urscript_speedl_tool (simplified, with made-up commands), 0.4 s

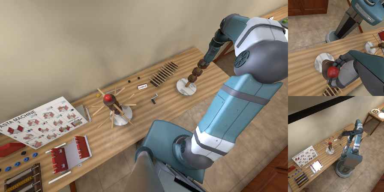R 429 504 514, 33 80 51, -44 60 -67, 38, tips 15 20 124, 24 73 125, 6 73 125. Base. Camera 1737, 0 90 43, 100 0 0

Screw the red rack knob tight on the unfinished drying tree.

speedl(in_tool([0.000, 0.000, 0.000, -0.01, 0.02, 0.01]), a=5)
rq_move(201)
set_thumb([-0.001, 0.006, 0.000])
set_index([0.000, -0.006, 0.000])
set_middle([0.000, 0.001, -0.001])
set_base([0.000, 0.000, 0.000])
